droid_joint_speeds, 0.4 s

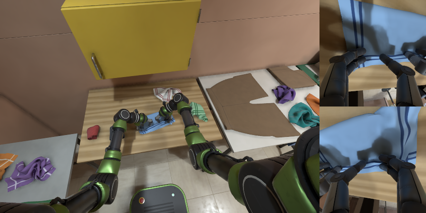R joints -1 20 68 50 -91 87, 576 -104 801, -1 17 -99, 6 -98 -17, 29, tips 0 -24 146, 12 22 146, -12 22 146. L joints -11 11 79 51 -72 104, 549 16 802, 5 -23 -97, 21 -95 24, 30, tips 0 24 146, 12 -23 146, -12 -23 146. Torso joints 658. Base. Head -9 54. Camera 104 -11 1654, 57 -9 -81, -15 -99 0

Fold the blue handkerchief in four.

[0.07, 0.01, -0.04, 0.00, -0.04, -0.06, 0.75, 0.000, 0.000, 0.000, 0.000, 0.003, 0.001, 0.000, 0.003, 0.001, 0.00, 0.00, 0.00, 0.00, 0.00, 0.00, 0.71, 0.000, 0.000, 0.000, 0.000, 0.000, 0.000, 0.000, 0.000, 0.000, 0.000, 0.000, 0.000, 0.000, 0.00, 0.00]
